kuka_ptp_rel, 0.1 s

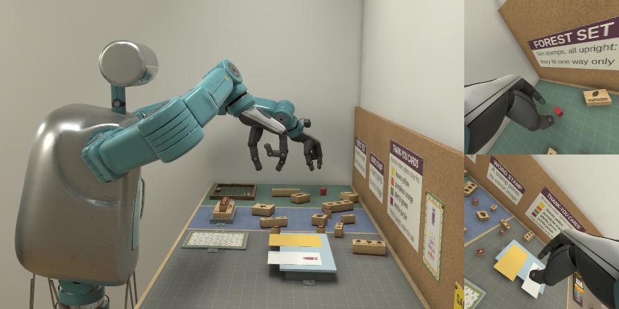R joints 138 65 -91 127 84 -98 75, 463 -283 1065, 0 0 -100, 96 -27 0, 17, tips 15 24 124, 16 69 126, 6 44 74. L joints 124 23 -124 55 87 -56 82, 763 264 955, 16 -20 -97, -77 -64 1, 18, tips 15 -24 125, 15 -70 126, 6 -43 74. Torso joints 192. Base. Camera 183 -1416 1276, 17 97 -16, 99 -17 0

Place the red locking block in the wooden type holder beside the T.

R: PTP_REL {A1 0.04, A2 0.13, A3 0.01, A4 0.02, A5 0.02, A6 0.02, A7 -0.10}
R: GRIP(17.7)
L: PTP_REL {A1 -2.44, A2 -1.53, A3 0.42, A4 -2.87, A5 -1.33, A6 -0.53, A7 2.41}
L: GRIP(18.0)
